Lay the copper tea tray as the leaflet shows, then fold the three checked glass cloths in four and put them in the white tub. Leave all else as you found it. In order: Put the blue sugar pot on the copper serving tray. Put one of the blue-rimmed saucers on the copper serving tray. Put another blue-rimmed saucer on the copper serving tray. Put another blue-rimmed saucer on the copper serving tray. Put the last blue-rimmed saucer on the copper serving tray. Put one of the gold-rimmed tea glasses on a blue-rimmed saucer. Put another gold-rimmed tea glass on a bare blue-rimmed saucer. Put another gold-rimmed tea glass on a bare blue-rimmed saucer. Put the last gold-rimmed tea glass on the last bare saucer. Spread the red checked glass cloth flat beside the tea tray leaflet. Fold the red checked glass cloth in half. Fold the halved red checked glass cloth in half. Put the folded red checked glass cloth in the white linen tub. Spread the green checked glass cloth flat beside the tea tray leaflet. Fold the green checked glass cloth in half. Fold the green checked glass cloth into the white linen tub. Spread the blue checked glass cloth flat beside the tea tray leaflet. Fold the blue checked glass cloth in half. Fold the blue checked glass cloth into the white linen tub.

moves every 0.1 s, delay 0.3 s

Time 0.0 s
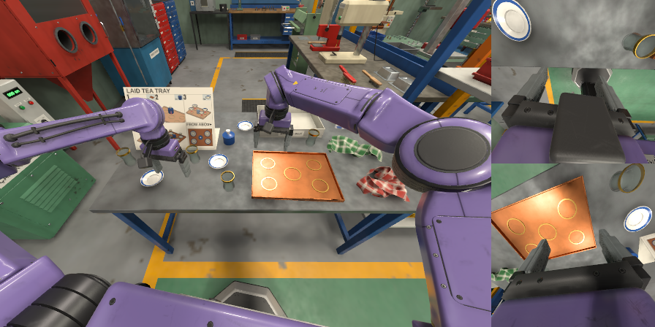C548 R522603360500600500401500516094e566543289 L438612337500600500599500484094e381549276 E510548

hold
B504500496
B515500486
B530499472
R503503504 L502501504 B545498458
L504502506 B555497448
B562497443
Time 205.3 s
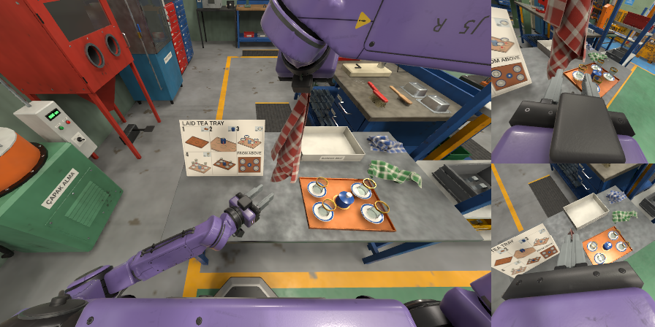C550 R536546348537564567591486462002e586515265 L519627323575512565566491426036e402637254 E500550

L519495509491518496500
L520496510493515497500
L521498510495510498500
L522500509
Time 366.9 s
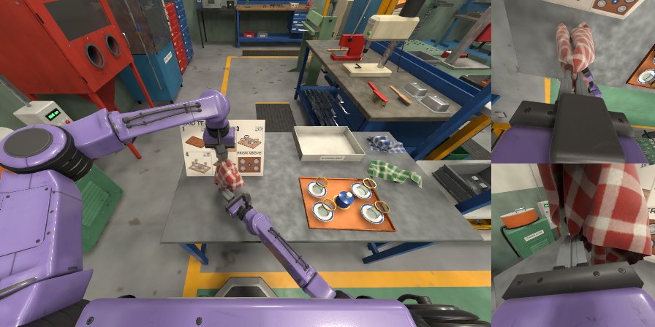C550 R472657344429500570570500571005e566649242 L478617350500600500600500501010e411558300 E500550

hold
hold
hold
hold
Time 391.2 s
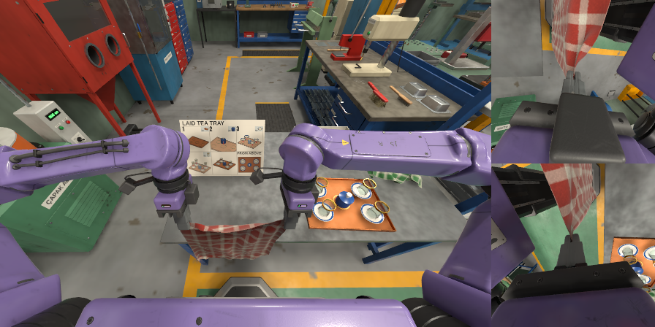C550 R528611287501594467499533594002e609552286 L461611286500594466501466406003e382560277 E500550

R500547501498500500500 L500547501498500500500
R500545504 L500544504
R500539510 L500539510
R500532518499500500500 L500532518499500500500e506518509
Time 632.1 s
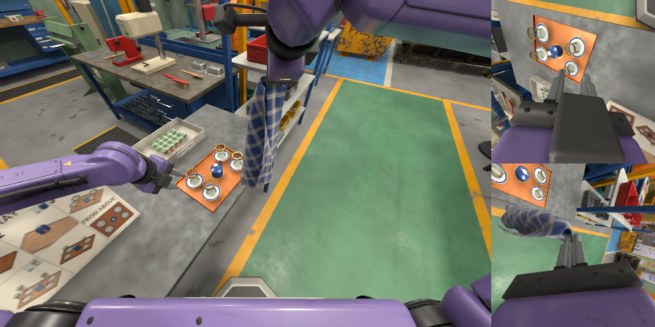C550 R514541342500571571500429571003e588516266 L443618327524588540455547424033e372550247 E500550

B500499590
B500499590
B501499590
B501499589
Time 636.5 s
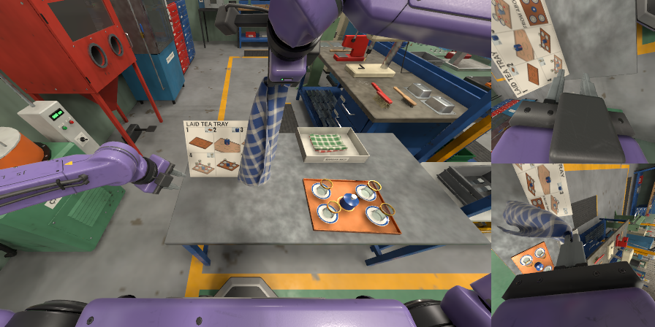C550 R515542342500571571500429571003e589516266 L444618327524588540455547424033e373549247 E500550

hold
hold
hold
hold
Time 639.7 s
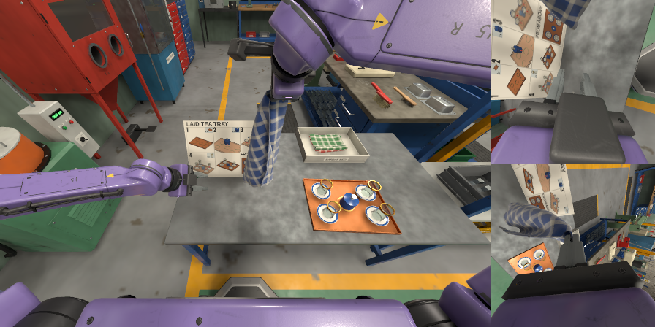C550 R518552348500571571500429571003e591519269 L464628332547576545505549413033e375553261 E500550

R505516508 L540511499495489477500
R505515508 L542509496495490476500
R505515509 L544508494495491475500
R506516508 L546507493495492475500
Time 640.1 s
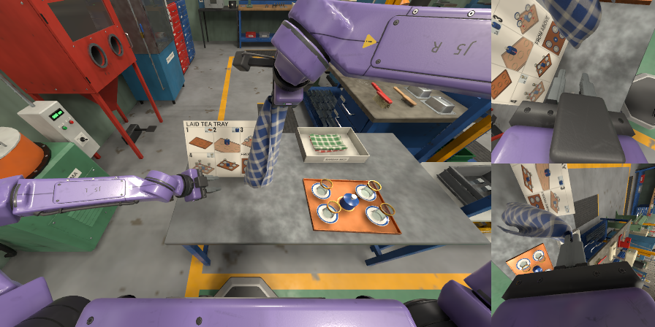C550 R519557351500571571500429571003e593521271 L474633333556567549527541413030e376560269 E500550

R506516509 L547507493496492475500e508561512
R505516508 L547506493496492475500e512572506
R505514508 L544505493496493477500e513583495
R504513507 L539504494496493479500e516591482
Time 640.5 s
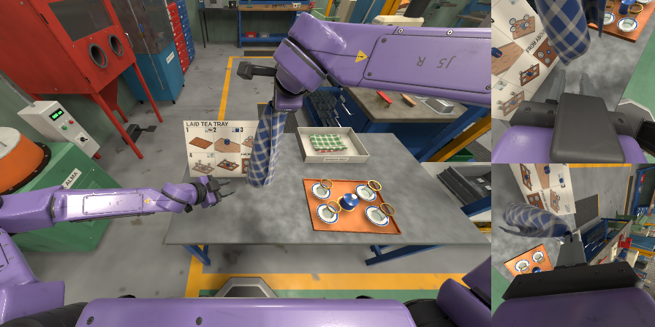C550 R521561353500571571500429571003e594522272 L488635332566555552544528414030e378574274 E500550

R504512506 L533504495497493481500e520592471
R503510505 L529504496497494483500e525588464
R503509504 L523504498498494485500e527576462
R502507504 L518503499498495488500e525559466
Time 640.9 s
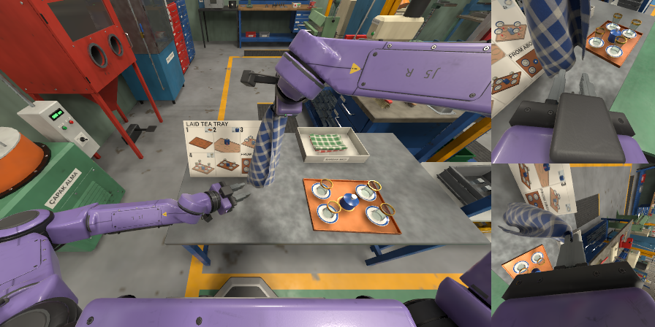C550 R522566356500571571500429571003e595524274 L501637329574541554554513417030e381596275 E500550

R502505503 L512503500499496492500e519541474
Le512524483
L503501500
hold
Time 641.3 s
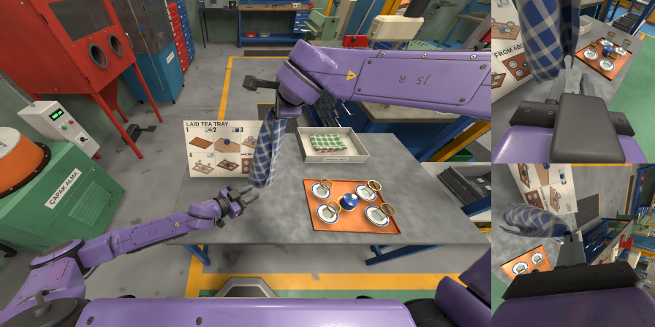C550 R523569357500571571500429571003e595525275 L509638329576531557559502420030e389619266 E500550

hold
hold
hold
hold
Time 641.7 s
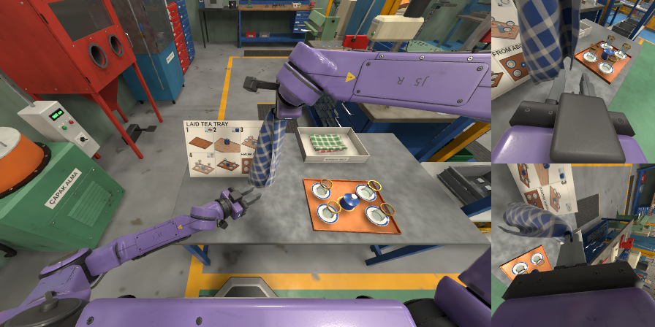C550 R523569358500571571500429571003e595526275 L510639329576529558561500421030e392625262 E500550

L503501502
L506502505e508507501
L512505509e516513503
L517507514e523517503
L522508517e528519505
L523509519e529517508
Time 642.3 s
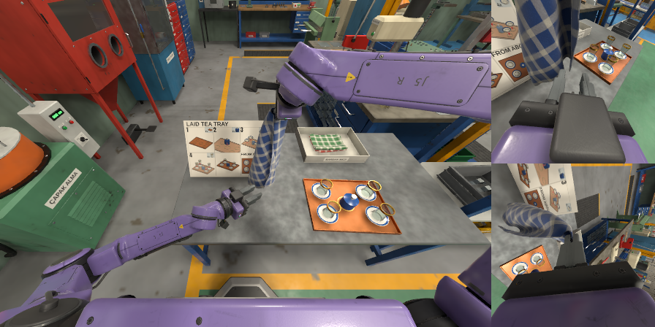C550 R523569358500571571500429571003e595526275 L511639330576529558561500421030e393626262 E500550

L524509519
L523509518
L520507516
L515506512
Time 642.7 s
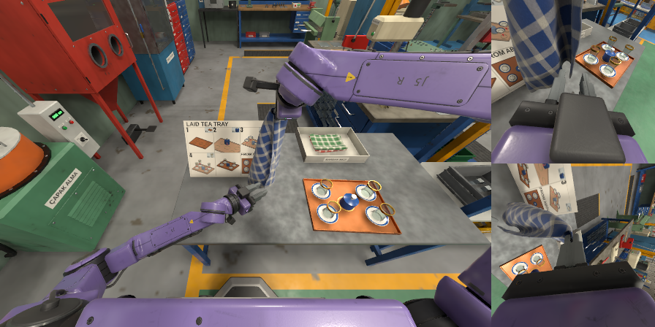C550 R523569358500571571500429571003e595525275 L517641334576529558561500420030e400631264 E500550

L509503507
hold
L502500501
hold
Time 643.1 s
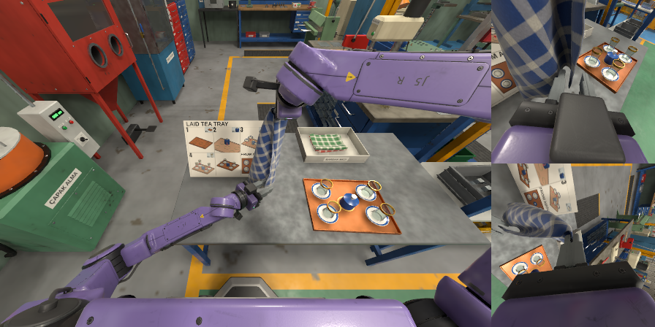C550 R523569357500571571500429571003e595525275 L522643339576529558561500421030e407633267 E500550

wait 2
L500500501500500500497
L500500501500500500496
L501501502
hold
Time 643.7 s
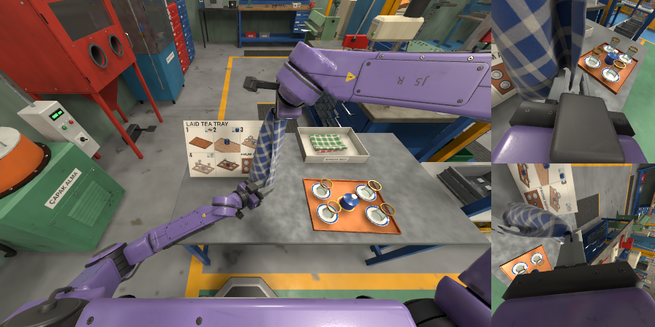C550 R523569358500571571500429571003e595526275 L523644340576529558561500421030e408634268 E500550

hold
hold
hold
L500500500500500500474
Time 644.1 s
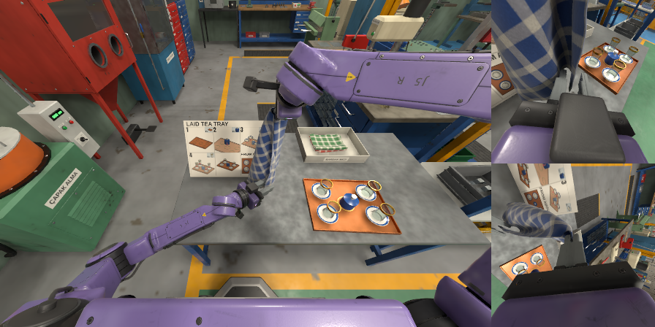C550 R523569358500571571500429571003e595526275 L524644340576529558561500421026e408634268 E500550

hold
hold
hold
hold
hold
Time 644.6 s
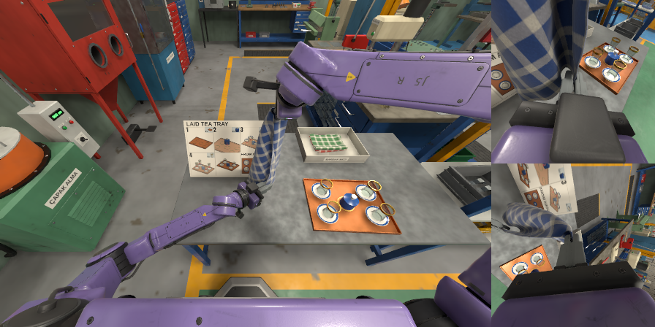C550 R523569358500571571500429571003e595526275 L524644340576529558561500421006e408634268 E500550

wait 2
L499499500
hold
L497499499
R500500499 L495499498499500501500
R501501499499500500500 L491499498499500503500
R502501497498500500500 L486498497498500507500
R503502496496499500500 L481497496498500512500
R505502495495499499500 L474496495497500517500
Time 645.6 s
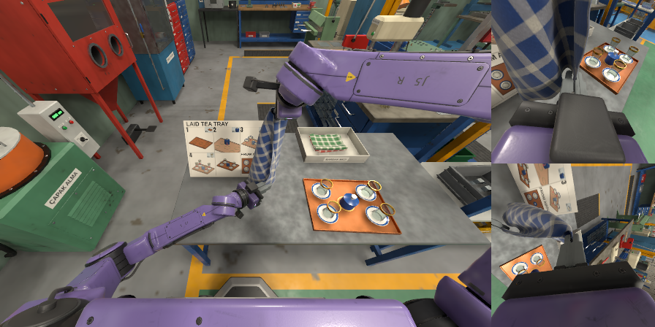C550 R523569357500571571500429571003e595526275 L523644340576529558561500420006e408633268 E500550

R506502494493499499500 L469496494496501520500
R508503493493499499500 L466495494495501523500
R508504493492499500500 L464494493495502524500
R509506493492500500500 L463493493495503524500
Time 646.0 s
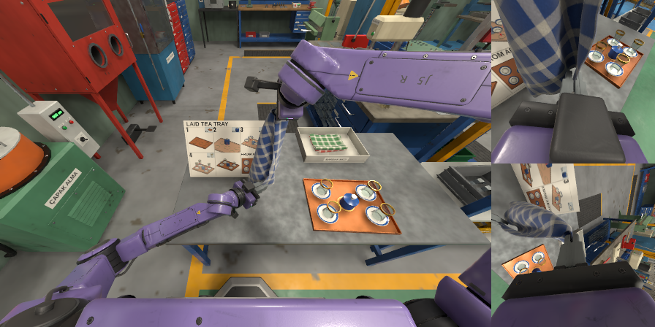C550 R524569357499573568499432573003e596526275 L518643339573538557560504421006e403630270 E500550

R510508492491500500500 L464492493495505524500
R511510492491500500500 L464490493494507524500e485468515
R511511492490500500500 L465489494493508523500
R512511492490501500500 L464488494493509523500
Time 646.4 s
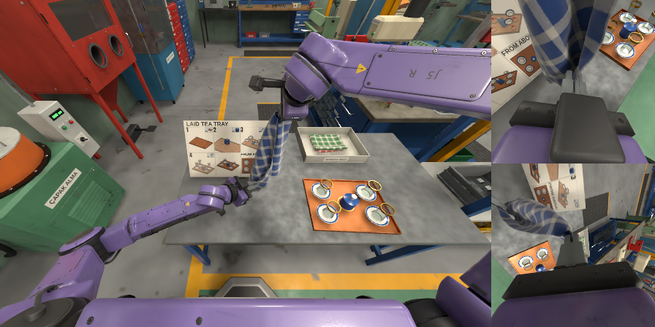C550 R526571355499578563498437578003e597526274 L508641337563556554557514419006e397620275 E500550

R513512491489501500500 L465487494493510523500
R513512491489501500500 L465486494493510523500
R513514490489501500500 L465484494492510523500e496470513
R514515489489500500500 L465480495491510522500e498471513
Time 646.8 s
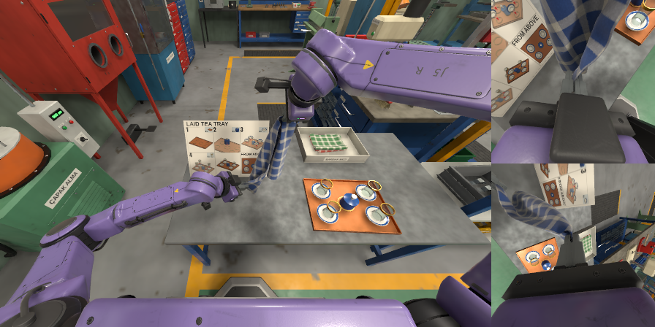C550 R530574352499584555498445584003e599528274 L497639335551573546547521414006e392611279 E500550

R514517487488500500500 L466476496490510521500
R515520485486500500500 L467471498490511521500
R516522483485500500500 L467468499489511520500
R516524481484500500500 L468464500488511520500
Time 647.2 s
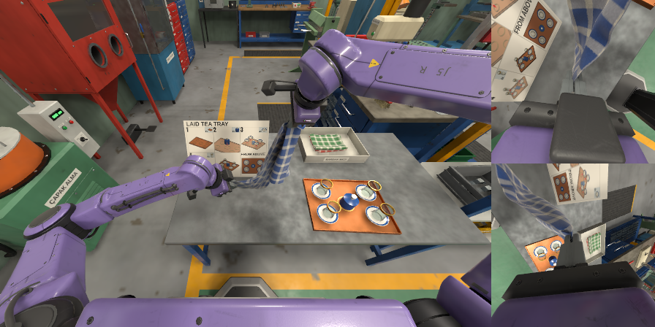C550 R534578350500589545499455589003e601529274 L487634333537586536533524409006e390602283 E500550

R516526480484500500500 L469461500488510519500e506462515
R515530478483500500500 L470457500487510517500e508460514
R515535477482501500500 L471454500487509515500e508459512
R513538477481500500500e504511504 L475454501488508513500e508460509
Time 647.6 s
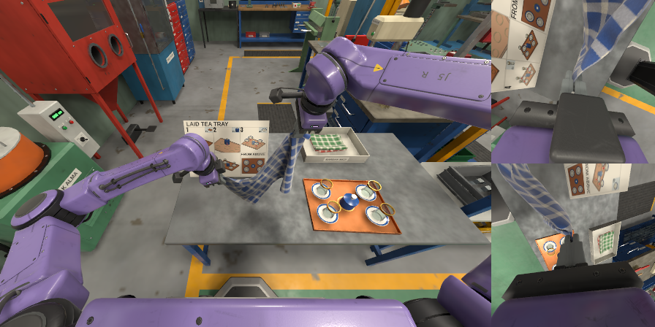C550 R538584345500595532499468595003e603531274 L477626333521595523518519404006e390592287 E500550

R511537478482500500500e505512507 L479456501489507510500
R508530482485500500500 L484463501491506507500
R506523486489500500500 L488472500
R504515491493500500500 L493483499496502502500
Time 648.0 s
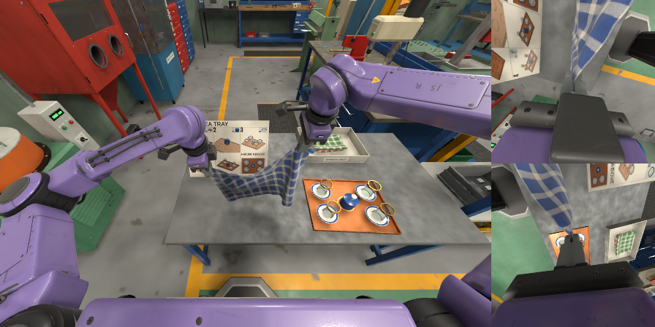C550 R543593339500599515499485599003e606534275 L468613333506599509507508401006e392580291 E500550

L496491499498501501500
hold
hold
hold
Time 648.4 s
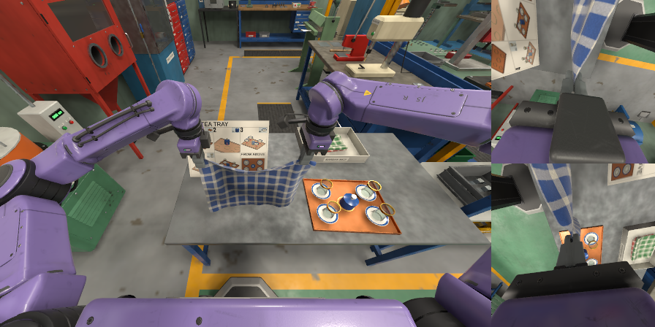C550 R545601334500600502499498600003e607537277 L464604333501600501501501400006e393572292 E500550

hold
hold
hold
hold
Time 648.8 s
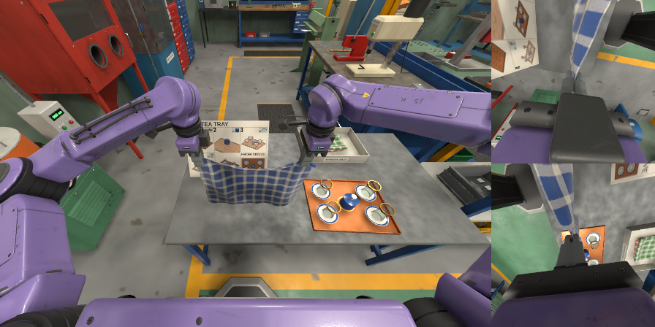C550 R545603333500600500499500600003e607538277 L463603333500600500501500400006e394571292 E500550

hold
hold
hold
hold
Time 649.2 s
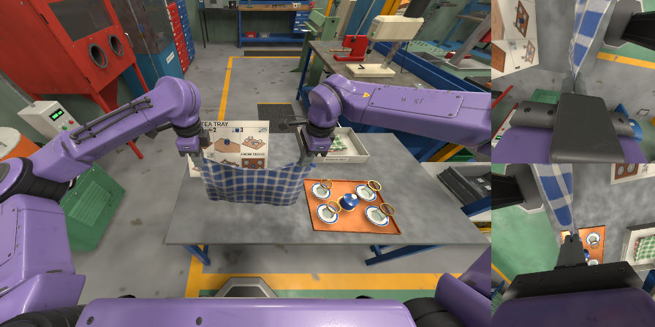C550 R545603333500600500499500600003e607538277 L463603333500600500501500400006e394571292 E500550

hold
hold
hold
hold
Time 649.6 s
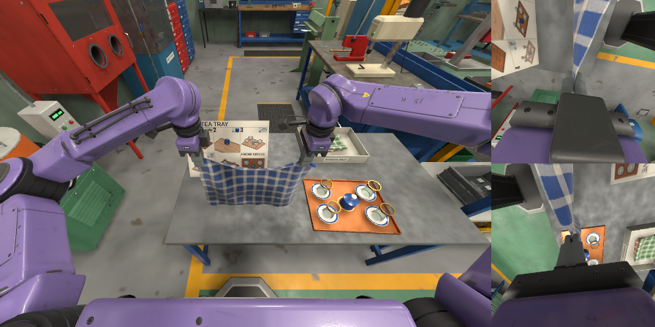C550 R545603333500600500499500600003e607538277 L463603333500600500501500400006e394571292 E500550

hold
hold
hold
hold
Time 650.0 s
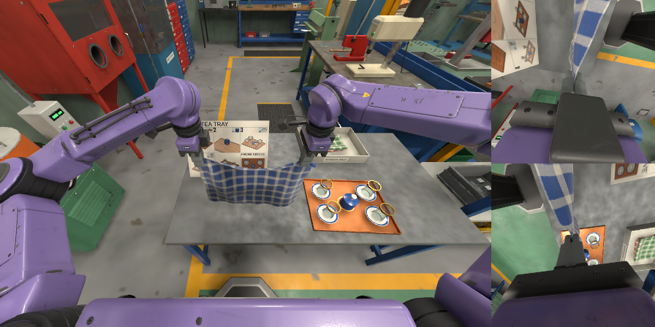C550 R545603333500600500499500600003e607538277 L463603333500600500501500400006e394571292 E500550

hold
hold
hold
hold
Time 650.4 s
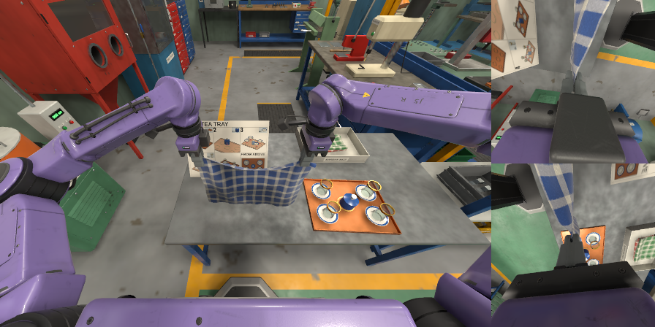C550 R545603333500600500499500600003e607538277 L463603333500600500501500400006e394571292 E500550

hold
hold
hold
hold
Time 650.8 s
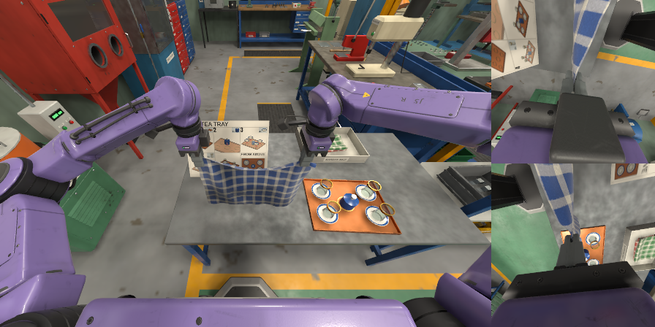C550 R545603333500600500499500600003e607538277 L463603333500600500501500400006e394571292 E500550

hold
hold
R500500496 L500500496
R500501491499500500500 L500501491499500500500
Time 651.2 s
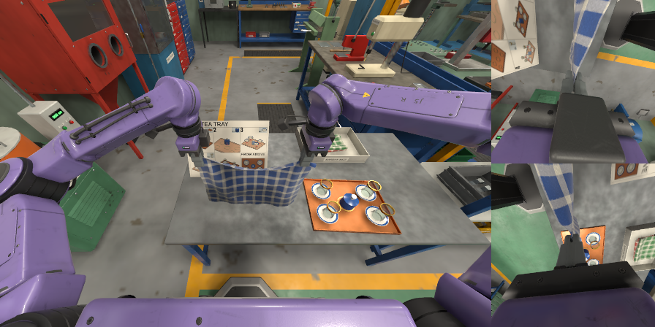C550 R545603333500600500499500600003e607538277 L463603333500600500501500400006e394571292 E500550

R500501482498500500500 L500503482498500500500
R501502473497500500500 L499504473497500500500e490501492
R501503463496500500500 L499505463496500500500e488501490
R501504455495500500500 L499506455495500500500e486502488
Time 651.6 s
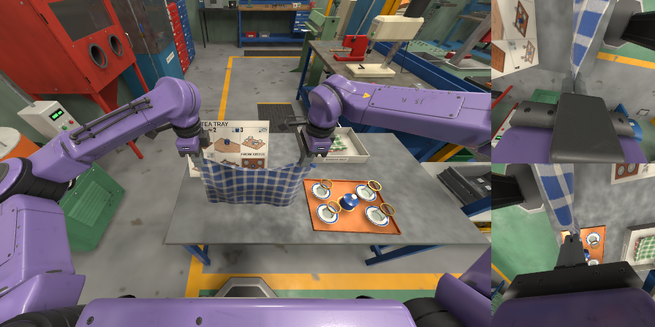C550 R545603333500600500499500600003e607538277 L463603332500600500501500400006e393571291 E500550

R501505450495500500500 L499508450494500500500
R501507448494500500500 L499510447493500500500
R501510447493500500500 L499512447492500500500
R501512447492500500500 L499513447492500501500e488501488
